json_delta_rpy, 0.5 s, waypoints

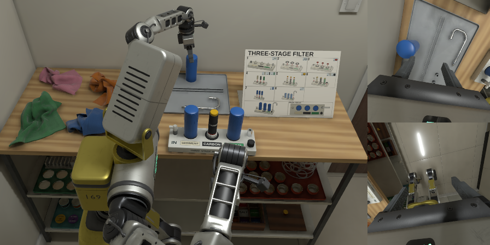R 309 -144 1112, 0 0 -100, 0 -100 0, 110. L 219 713 1043, 15 1 -99, 8 -100 0, 68. Base. Camera 196 -675 1938, 0 72 -69, 100 1 1

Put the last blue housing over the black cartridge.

{"right": {"position": {"x": -0.1, "y": 0.1, "z": 0.1}}, "left": {"position": {"x": -0.4, "y": 64.7, "z": -14.2}, "rotation": {"roll": 0.3, "pitch": -1.3, "yaw": 21.1}}, "base": {"forward": -0.2, "left": -0.1, "turn_left": 0.0}}
